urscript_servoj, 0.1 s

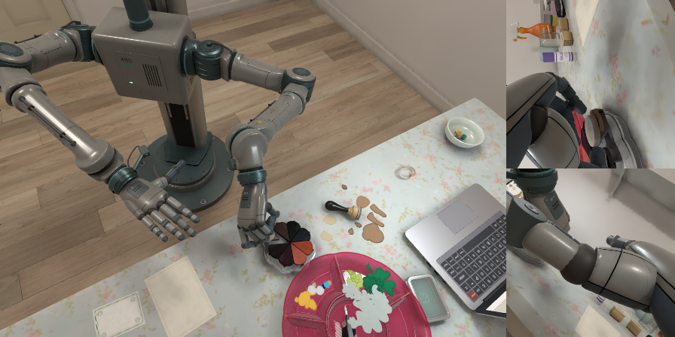R joints 116 6 65 77 41 0 -101, 603 250 65, 31 56 -77, 37 67 64, 93, tips 122 8 34, 27 140 92, 4 136 110, -17 141 93, -38 121 81. L joints 90 81 105 106 -105 -79 15, 591 457 40, 25 66 -71, -94 35 0, 24, tips 16 -18 106, 16 -78 105, 6 -36 86, -9 -32 78, -18 -32 69. Torso joints 486. Camera 826 416 694, -53 -3 -85, -14 99 6
servoj([2.0280, 0.1112, 1.1370, 1.3434, 0.7234, 0.0030, -1.7594]) # right
rq_move(0) # right
set_thumb([0.122, 0.008, 0.034]) # right
set_index([0.027, 0.140, 0.092]) # right
set_middle([0.004, 0.136, 0.110]) # right
set_ring([-0.017, 0.141, 0.093]) # right
set_little([-0.038, 0.121, 0.081]) # right
servoj([1.5791, 1.4212, 1.8311, 1.8513, -1.8306, -1.3744, 0.2536]) # left
rq_move(190) # left
set_thumb([0.016, -0.018, 0.106]) # left
set_index([0.016, -0.078, 0.105]) # left
set_middle([0.006, -0.036, 0.086]) # left
set_ring([-0.009, -0.032, 0.078]) # left
set_little([-0.018, -0.032, 0.069]) # left
set_torso([0.486])

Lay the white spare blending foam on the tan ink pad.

set_middle([0.004, 0.135, 0.111]) # right
set_little([-0.038, 0.120, 0.082]) # right
servoj([1.5926, 1.4151, 1.8367, 1.8443, -1.8142, -1.3916, 0.2478]) # left
rq_move(191) # left
set_index([0.016, -0.079, 0.105]) # left
set_middle([0.006, -0.036, 0.085]) # left
set_ring([-0.009, -0.031, 0.077]) # left
set_little([-0.018, -0.032, 0.070]) # left
